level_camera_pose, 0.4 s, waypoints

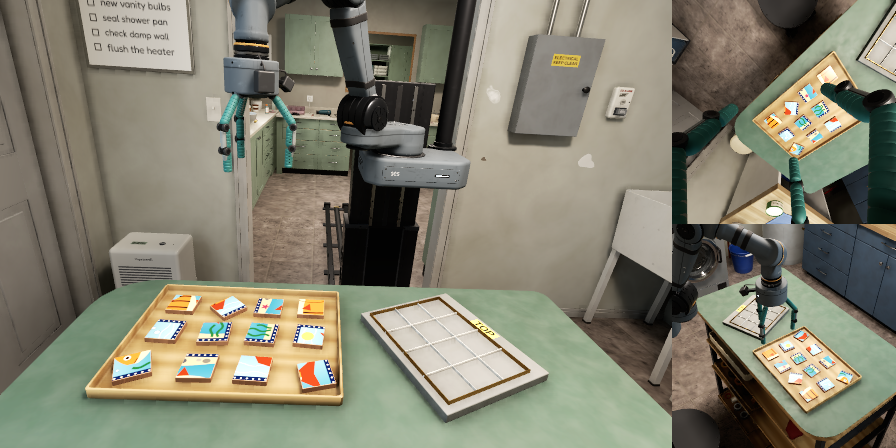R -159 177 738, -1 100 0, 100 1 4, 128. Base. Camera 475, 2 37 93, 100 -6 0
R460544434499600500600501504128 B500500500

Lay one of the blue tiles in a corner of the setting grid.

R470572412500597478600500499075
